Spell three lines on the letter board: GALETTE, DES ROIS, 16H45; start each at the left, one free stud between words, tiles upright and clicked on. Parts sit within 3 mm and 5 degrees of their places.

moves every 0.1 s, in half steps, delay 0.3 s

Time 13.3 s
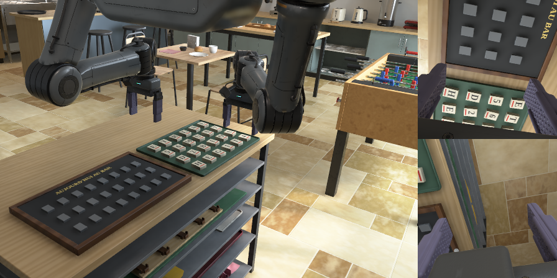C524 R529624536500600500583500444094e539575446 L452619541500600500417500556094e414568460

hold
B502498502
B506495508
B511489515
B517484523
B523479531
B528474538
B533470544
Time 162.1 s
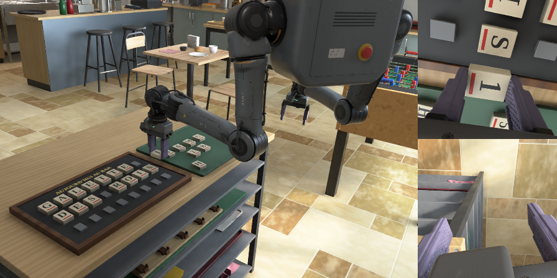C524 R604667674498600507593505463094e635620585 L458662556500600500417500555046e533622508

L444500407e479502513
L447500404e473502511
L449500401500502500500e467502509
L452500401
L452500401499500502500
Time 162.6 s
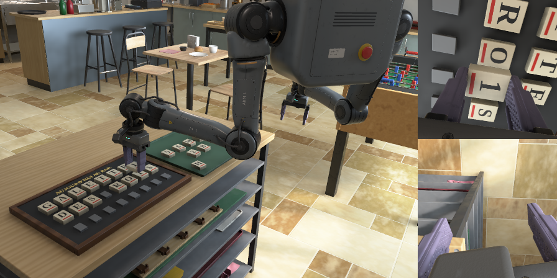C524 R604667674498600507593505463094e635620585 L442662530500600500417500555046e530623512

L456500399
L459500399
L460500397
L463500397
L464502395
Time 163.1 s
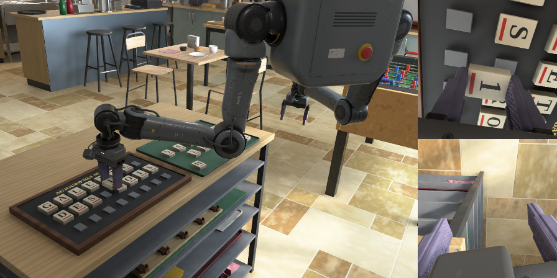C524 R604667674498600507593505463094e635620585 L429662502500600501417500556046e519623514

L467508398500500500490
L473516407
L479524425
L489530457
L497528485
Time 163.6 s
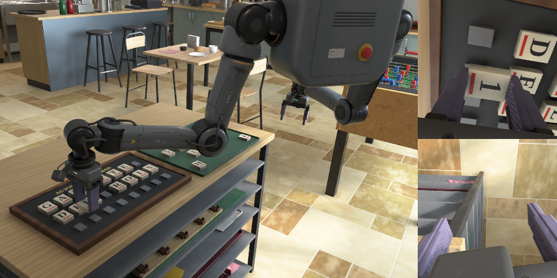C524 R604667674498600507593505463094e635620585 L420663474501600501417500556046e503620509

L501516498
hold
L499500502
hold
hold
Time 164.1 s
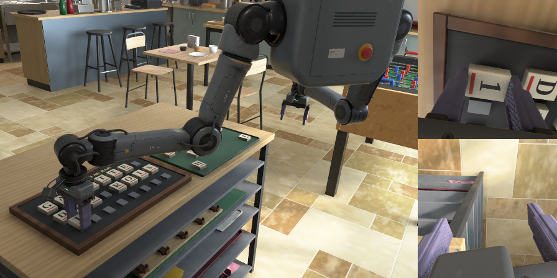C524 R604667674498600507593505463094e635620585 L417669466500600501417500556045e498618506

L500500500
L501500498499500502500
L503502497
L503506497
L501506498
L500508500
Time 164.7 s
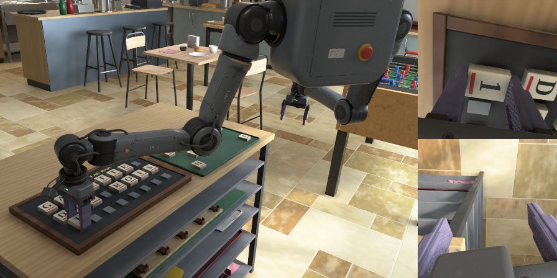C524 R604667674498600507593505463094e635620585 L417669466500600500417500556045e499618506

L502514501
L503522503
L507526504
L512526505
L516536506
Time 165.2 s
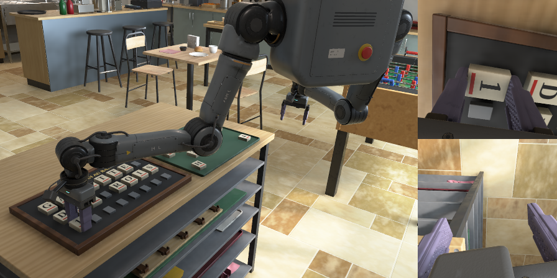C524 R604667674498600507593505463094e635620585 L418672466500600500417500556045e499618506

L519540508
hold
hold
hold
L510520503
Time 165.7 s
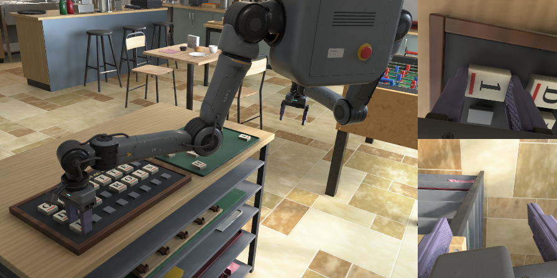C524 R603667673497600507593505463094e635620585 L418673465499600500417499556045e500618506

L502504501501500498515
L500500500
hold
hold
hold
hold
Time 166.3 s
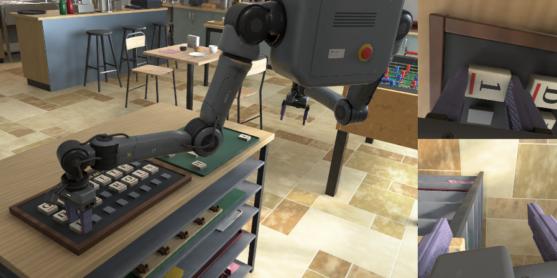C524 R605667674498600507593505463094e635620585 L418673465499600500417500556045e499618506

L500496500
L500484500
L502470507
L513462534
L526462566500502500500
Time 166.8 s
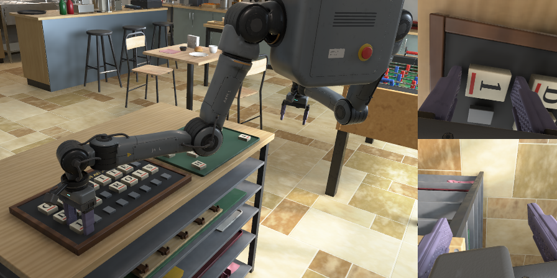C524 R604667674498600507593505463094e635620585 L418673466500600500417500556060e499618506

L536476589
L539492597500502500500
L541500598
L541500598501502498500
L541500598501504498500
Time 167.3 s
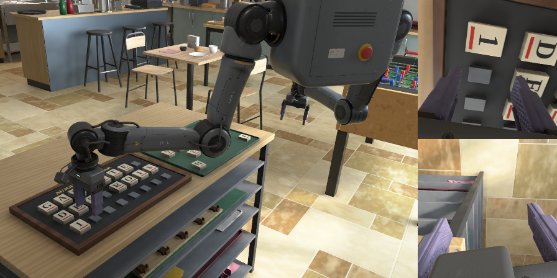C524 R604667674498600507593505463094e635620585 L424664481499600500418499557060e511622512

L539502597
L539502597501502498500
L540500600501502498500
L538500599500502500500
L539500597500502500500
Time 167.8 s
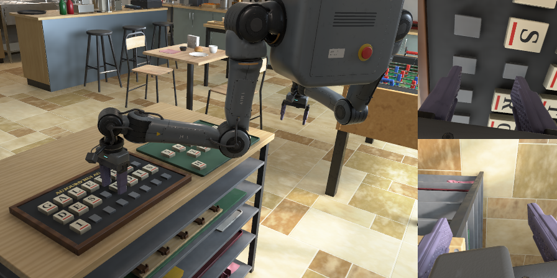C524 R604667674498600507593505463094e635620585 L435664508499600500419500559060e526623516

L539500597501504498500
L539502597
L538500599502502501500
L540500600502502501500
L539500597501502498500
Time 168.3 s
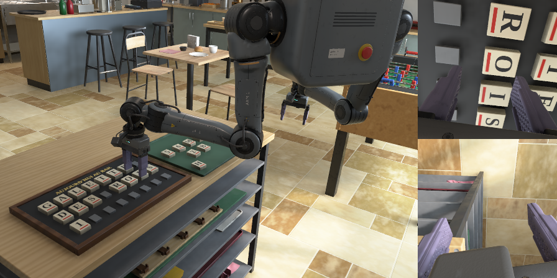C524 R604667674498600507593505463094e635620585 L445664533500600499421500561060e533623515

L538500599501502498500
L538500599
L539500597501504498500
L539500597
L538500599502502501500
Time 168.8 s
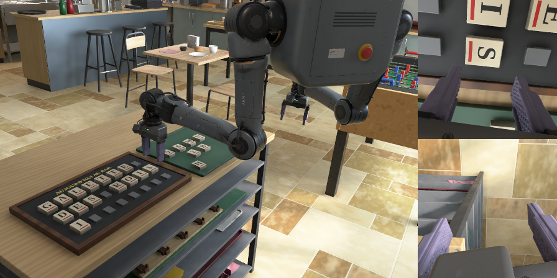C524 R604667674498600507593505463094e635620585 L456664560500600499422500562060e532623512

L538500599502502501500
L539504597501504498500
L536508589
L530512574
L519514546502502501500
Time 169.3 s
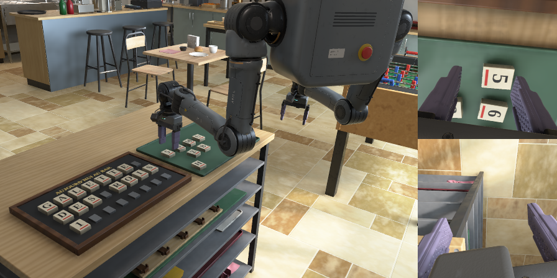C524 R604667674498600507593505463094e635620585 L469664590500600500424500564060e522623521

L509514523
L505510509
L502504504
hold
hold
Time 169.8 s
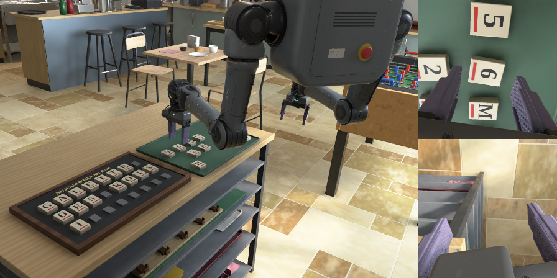C524 R604667674498600507593505463094e635620585 L474667604499600500425499566060e520623526

hold
hold
L501516498
L501530498
L501536498
L500536500500500500482
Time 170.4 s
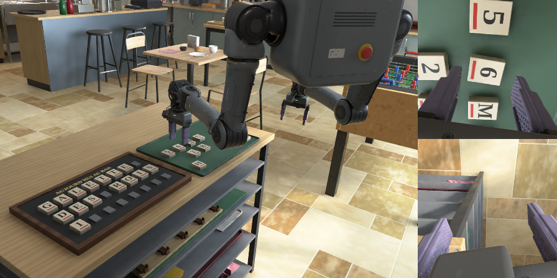C524 R604667674498600507593505463094e635620585 L474668605499600500425499566060e520623527

L500524500
L500510500
hold
hold
hold
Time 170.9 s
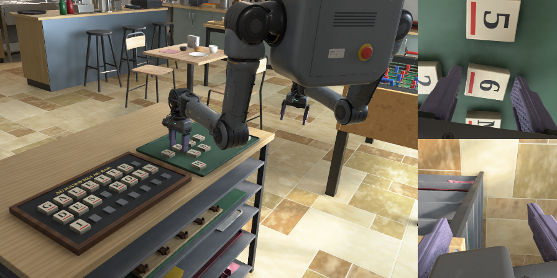C524 R604667674498600507593505463094e635620585 L475676605500600500425500566060e521623527

hold
hold
L500484500
L498464496
L489442475
L481432451
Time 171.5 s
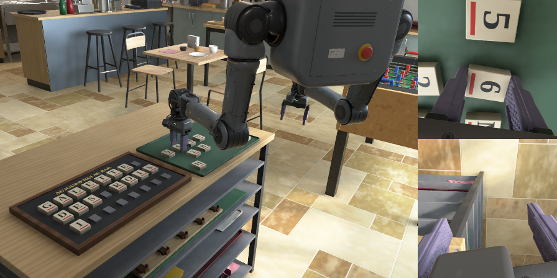C524 R604667674498600507593505463094e635620585 L475676605500600500425500566046e521623527

L471450425498498499500e509502464
L465476407e518502456
L460492397500498500500e527500458
L460498397500496500500
L460500397
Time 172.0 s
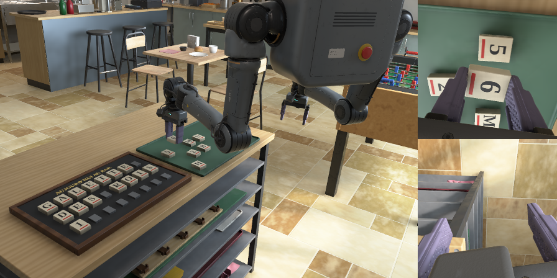C524 R604667674498600507593505463094e635620585 L470662592500600500424500565046e522623521

L462500399
L460502397497498500500
L459500399499496502500
L459500399500496500500
L460500397
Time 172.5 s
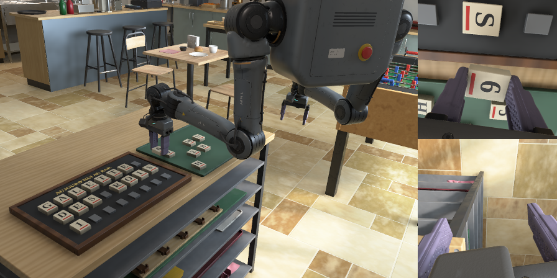C524 R604667674498600507593505463094e635620585 L459662563500600501423500564046e531623513

L459500399499498502500
L459500399499496502500
L459500399
L459500399498498499500
L459500399497498500500
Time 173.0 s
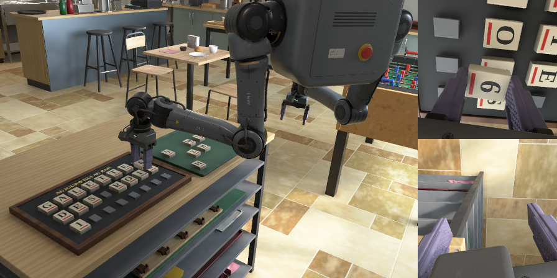C524 R604667674498600507593505463094e635620585 L447662535500600501421499561046e535623515

L457500398499498502500
L460500397500496500500
L459500399
L459502399499498502500
L460506400499498502490
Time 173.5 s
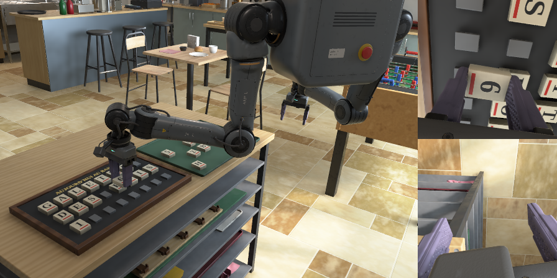C524 R604667674498600507593505463094e635620585 L436662506500600501420500560046e526623518

L466516412
L472524427499496502500
L483528458
L494528485
L500518500
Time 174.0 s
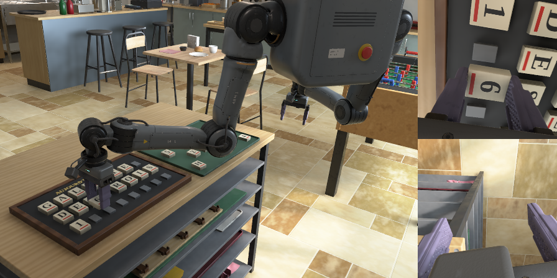C524 R604667674498600507593505463094e635620585 L426664480500600501418500558046e511622513

hold
hold
hold
hold
hold
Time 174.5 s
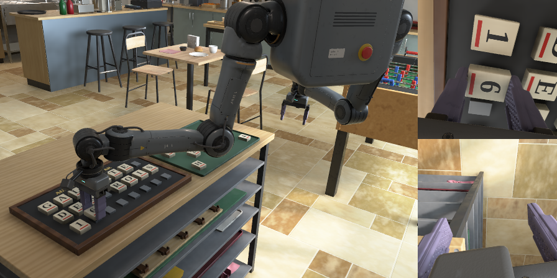C524 R604667674498600507593505463094e635620585 L425669476500600500418499557045e508621512

L502506501498498499500
L503512500
L503516500
L503518500
L506522502
L507524504
L513528506
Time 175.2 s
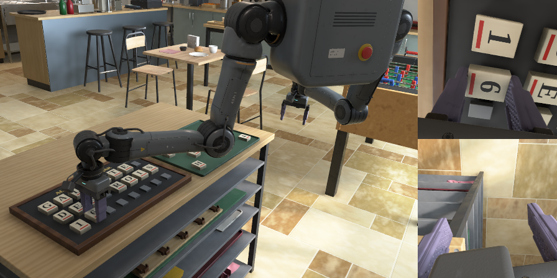C524 R604667674498600507593505463094e635620585 L425672476500600500417500556045e509621511

L518536507
hold
L519538508
hold
hold
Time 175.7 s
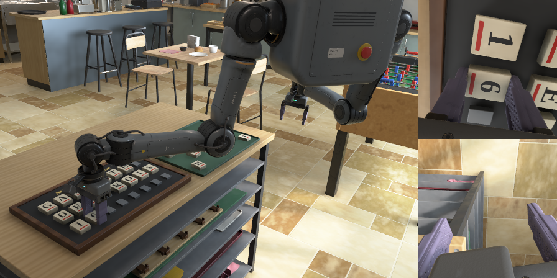C524 R604667674497600507593505463094e635620585 L425673476499600500417500556045e510621512

L510518503
L502504501503500497515
L500500500
hold
hold
hold
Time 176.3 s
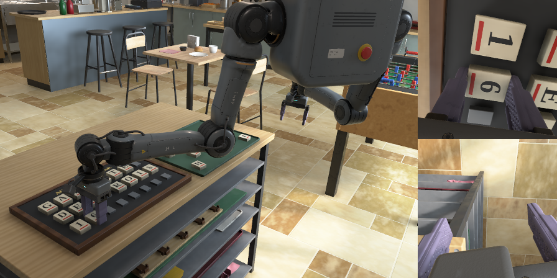C524 R604667674498600507593505463094e635620585 L425673476499600500417500556045e509622512

hold
L500496500
L499482502
L501468508
L508462538
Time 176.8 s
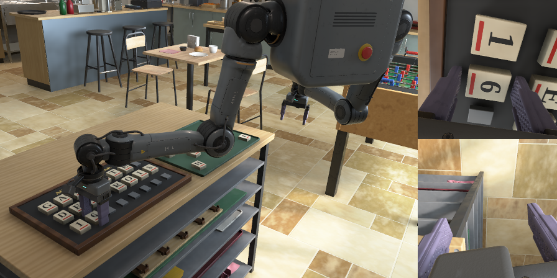C524 R604667674498600507593505463094e635620585 L425673476500600500417500556060e508621512

L518464569e535508508
L525478593500502500500e545508511
L528492601
L530498602500504500500
L531500601
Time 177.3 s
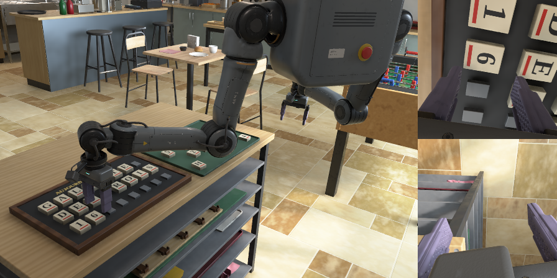C524 R604667674498600507593505463094e635620585 L428664487500600500417500556060e515623514

L534500600501502498500
L537500600501504498500
L538500599
L542502597500502500500
L546502595500504500500
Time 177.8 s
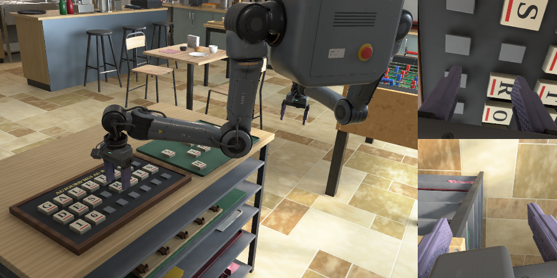C524 R604667674498600507593505463094e635620585 L436664513500600500419500558060e525623516

L549500595
L553500590503504500500
L558500587
L566500583501502498500e513496475
L571500577500504500500
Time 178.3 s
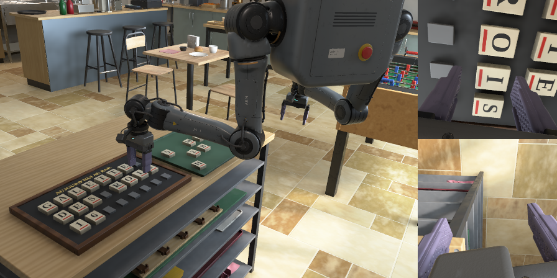C524 R604667674498600507593505463094e635620585 L448664540500600499420500561060e533623513

L579500568
L585502560501502498500
L592504545501504498500
L597506533
L593510517500504500500
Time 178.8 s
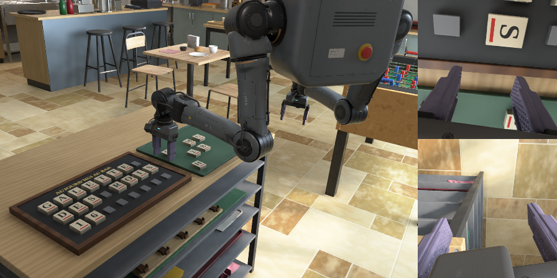C524 R604667674498600507593505463094e635620585 L467664562499600500422500563060e537622505

L579514505
L552514499501502498500
L528512497501502498500
L511508499
hold
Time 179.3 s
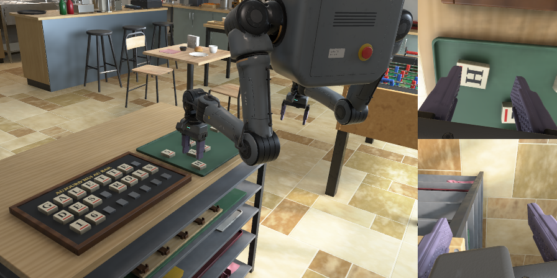C524 R605667674498600507593505463094e635620585 L492666570499600499424500565060e539618492

hold
hold
hold
hold
L500516500
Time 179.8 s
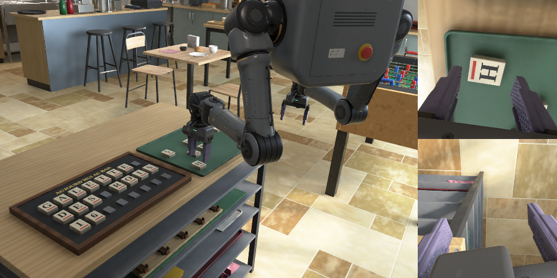C524 R604667674498600507593505463094e635620585 L496668569500600500425500566060e540617490

L501532498
L501538498
L500536500500500500482
L500524500
L500510500
hold
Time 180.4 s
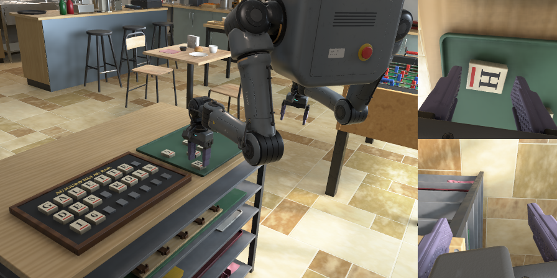C524 R604667674498600507593505463094e635620585 L496673569500600500425500566060e541617490

hold
hold
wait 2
L500484500
L494464501
L473446498
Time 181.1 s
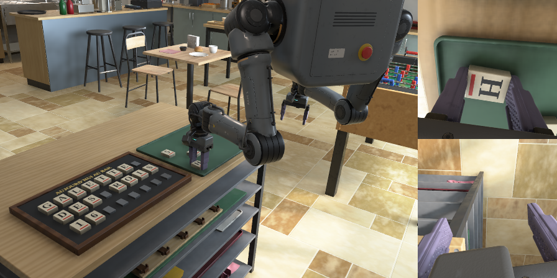C524 R604667674498600507593505463094e635620585 L496677569500600500425500566046e541617491

L445438494
L423450483500498500500e494514539
L409468469500496500500
L409484451
L413496439499498502500
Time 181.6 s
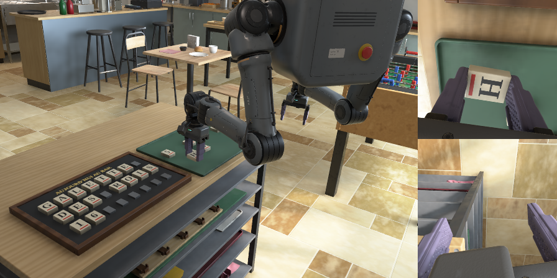C524 R604667674498600507593505463094e635620585 L490666568500600500425500566046e541618494

L420502427499496502500
L427502419499496502500
L433500414499496502500
L436500411
L441500408499498502500
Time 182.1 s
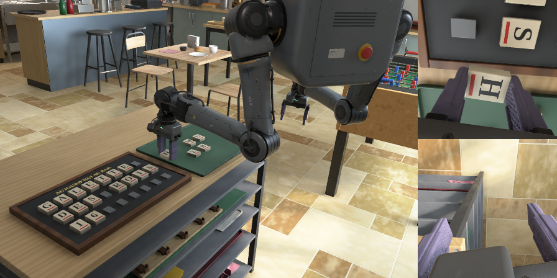C524 R604667674498600507593505463094e635620585 L464662552501600501423500563046e541621508

L447500404499496502500
L451502403
L452502401499498502500
L453500399499496502500
L456500399497496500500
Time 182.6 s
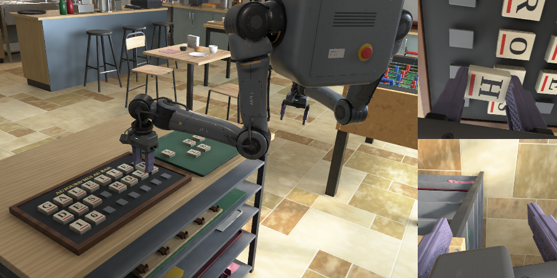C524 R604667674498600507593505463094e635620585 L450661530500600501421500561046e537623514

L459502399
L460508400499498502490
L466518412499496502500
L475526430
L486528460499498502500
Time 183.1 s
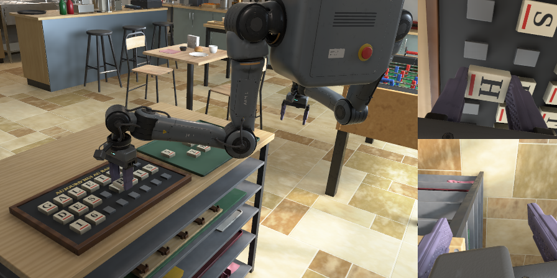C524 R604667674498600507593505463094e635620585 L437662502501600501419500559046e525623516

L496526486
L501516498498498499500
hold
hold
hold
